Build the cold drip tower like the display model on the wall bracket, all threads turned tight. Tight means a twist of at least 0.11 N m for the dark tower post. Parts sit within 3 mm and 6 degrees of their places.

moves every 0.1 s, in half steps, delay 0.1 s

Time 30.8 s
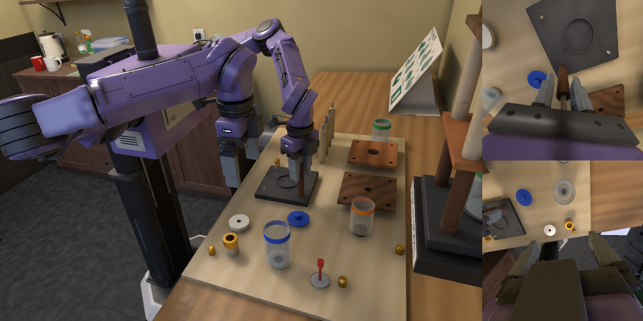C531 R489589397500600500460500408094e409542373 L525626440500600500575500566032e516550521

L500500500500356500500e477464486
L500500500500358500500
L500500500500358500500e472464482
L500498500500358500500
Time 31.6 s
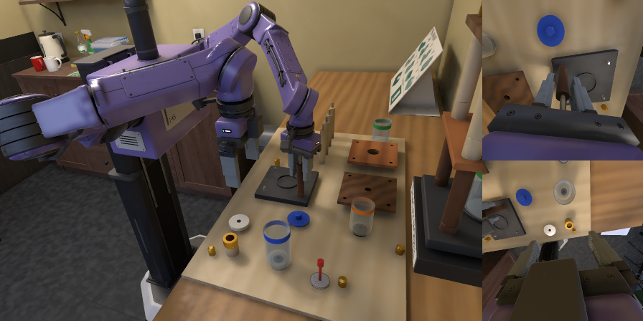C531 R489589397500600500460500408094e409542373 L525626440500600500420500560032e506536514

hold
hold
L500500500500500500500
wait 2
L499500503501500497468
L501500502501508497500
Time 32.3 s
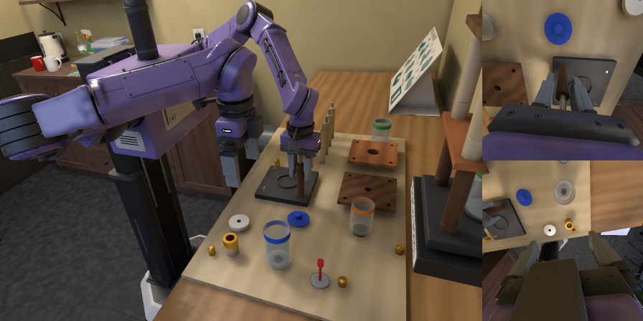C531 R489589397500600500460500408094e409542373 L525626440500600500414500551032e504535513

L501500502500548500500e516512511
L499500503500592500500
L498500501500622500500e537532524
L498500501500632500500
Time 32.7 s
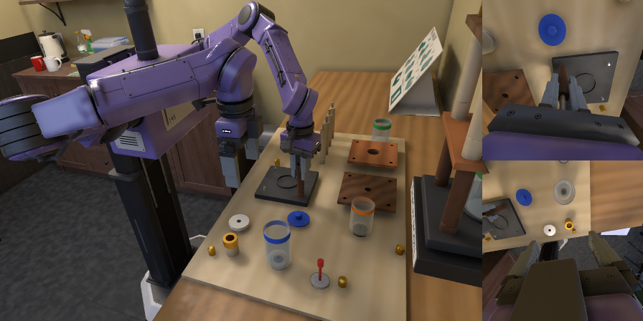C531 R489589397500600500460500408094e409542373 L525627440500600500430500571019e506536514

L500500500501634502500
L500500500501636502500e532538520
L498500501501634502500
L498500501501634502500e528542518
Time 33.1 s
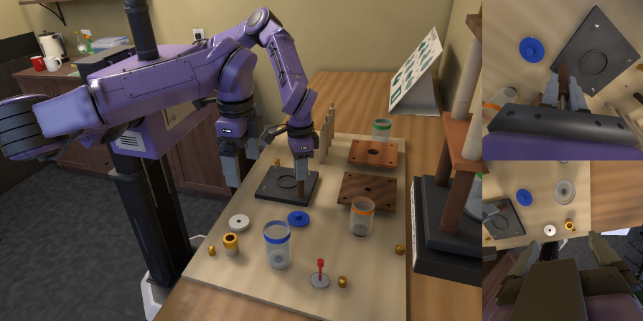C531 R489589397500600500460500408094e409542373 L525627440501600500505500600019e512542518

L498500501501634502500
L498500501501634502500e523544514
L498500501501634502500
L500500500503634501500e516544506
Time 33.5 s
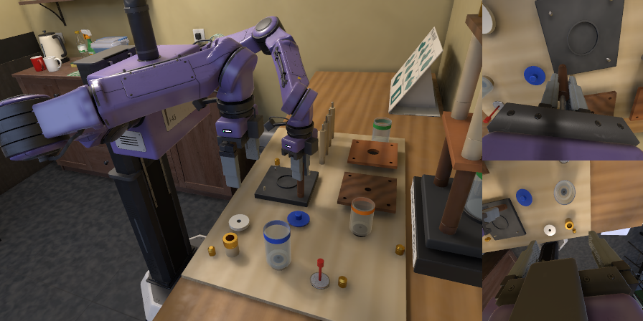C531 R489589397500600500460500408094e409542373 L525627440501600500578500562019e516549521

L500500500503636501500
L500500500502636499500e512540507
L498500501500634500500
L498500501500634500500e510542505
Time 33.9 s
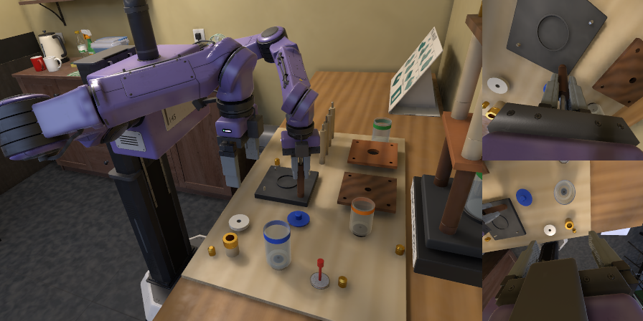C531 R489589397500600500460500408094e409542373 L525627440500600500598500483019e519557523

L498500501500634500500
L498500501500636500500e507540503
L498500501500634500500
L498500501501634502500e503540501
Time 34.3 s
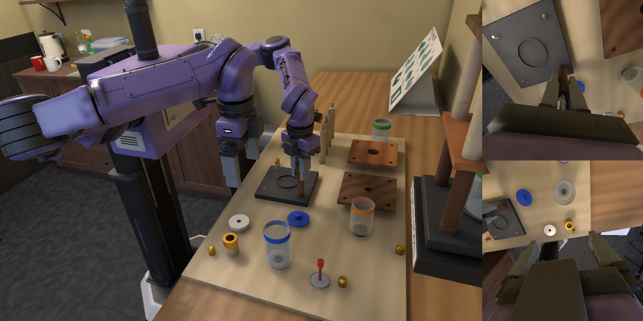C531 R489589397500600500460500408094e409542373 L525627440501600500553500415019e521563524

L498500501501634502500
Re500498500 L498500501500636500500e500540500
L498500501500636500500
L498500501501634502500e497540499
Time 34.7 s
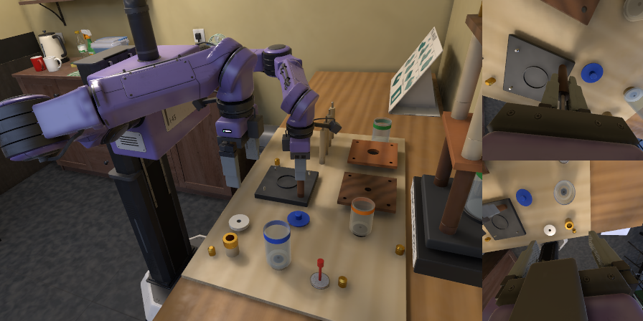C531 R489589397500600500460500408094e409543373 L525627440501600500471500404019e521570524

L498500501501634502500
L498500501500634500500e496536498
L498500501500636500500e495534496
L498500501500634500500
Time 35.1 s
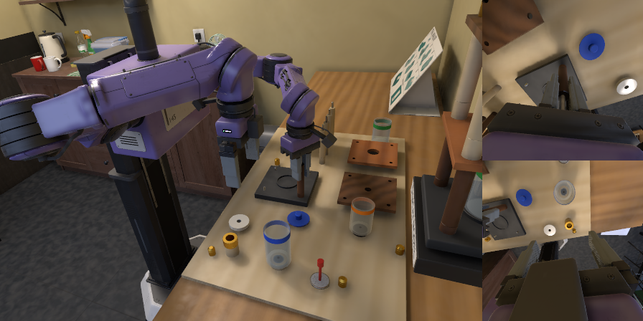C531 R489589397500600500460500408094e409542373 L525627440500600500409500458019e521576524

L498500501500626500500e493532497
L498500501502614499500
L498500501502592499500e491528494
L498500501500568500500e487538491
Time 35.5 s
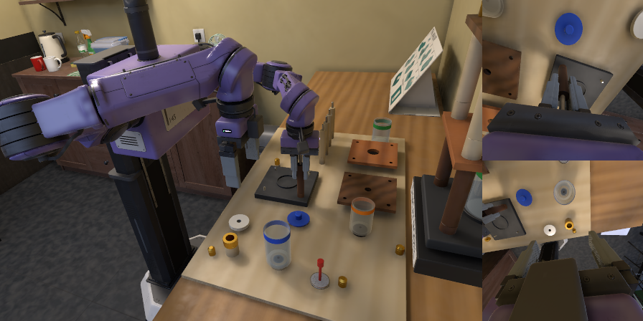C531 R489589397500600500460500408094e409542373 L525627440500600500406500535019e520582524

L500500500500540500500
hold
hold
hold
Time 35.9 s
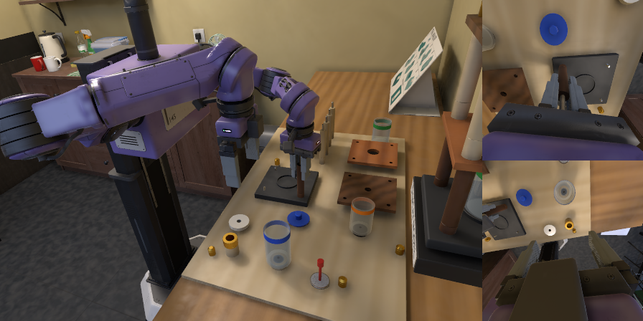C531 R489589397500600500460500408094e409542373 L525627440500600500421500562019e518587523

hold
L498500501500500500523
hold
hold
hold
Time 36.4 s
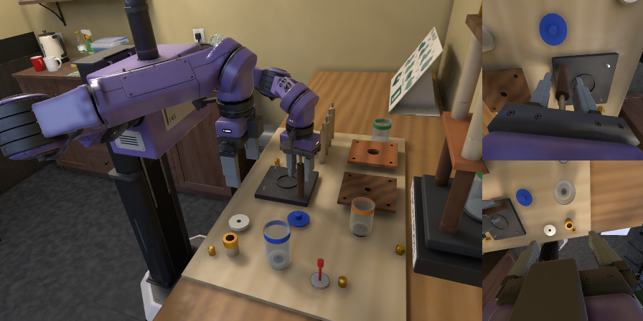C531 R489589397500600500460500408094e409542373 L525627440500600500421500562042e518587523

L500486500e499500498
L500462500e502484496
L500426500e507456493
L500390500e509430492
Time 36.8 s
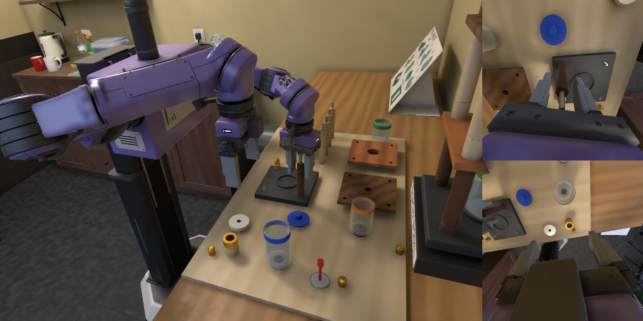C531 R489589397500600500460500408094e409542373 L525623440500600500422500562042e518586522

L503376508500488500500
L503382524500464500500
L510416546500430500500
L512460564500400500500e526442571
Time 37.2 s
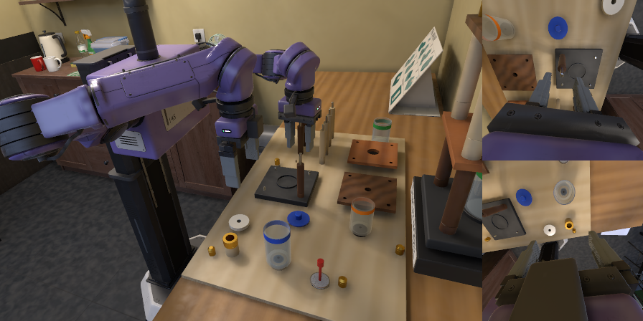C531 R489589397500600500460500408094e409542373 L525602443501600500414501551042e520572523

L515496576500380500500e527460583
L517512582499372503500e524466589
L517514582499370503500e518466588
L515516583501370502500e511466592
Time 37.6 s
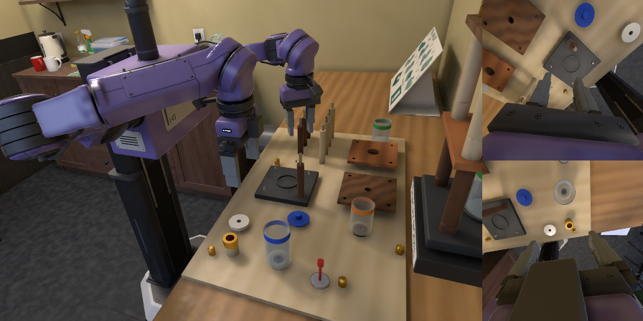C531 R489589397500600500460500408094e409542373 L528600456501600500402501481042e525562536

L514516581501370502500e505466587
L514516581500370500500e500466585
L514516581500370500500e494466584
L514516581500370500500e489468580
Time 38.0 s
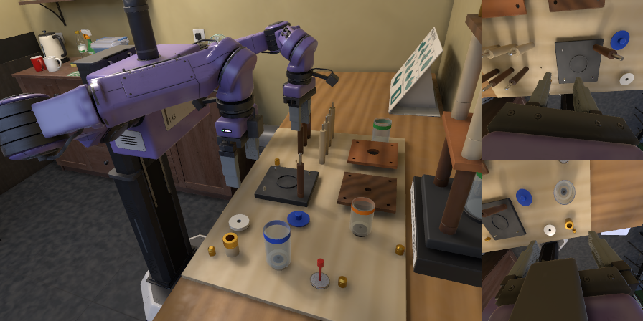C531 R489589397500600500460500408094e409542373 L530603471501600499447500415042e526556552

L516514580501372502500e486472578
L516514580501372502500e482474576
L514514581501372502500e478476573
L514514581501370502500e475480573
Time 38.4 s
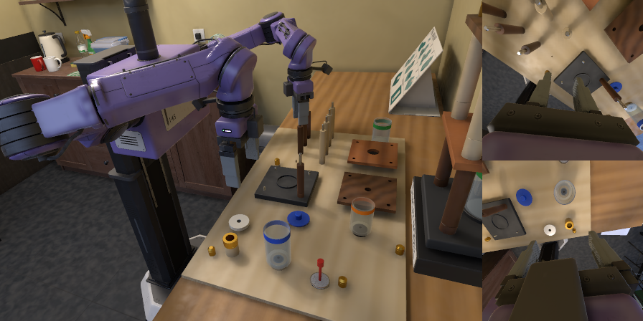C531 R489589397500600500460500408094e409542373 L533606485500600500525499403042e523551567

L514512581501370502500e472484572
L516512580501372502500e470488569
L515512571500386500500e472494560
L510510557502408499500
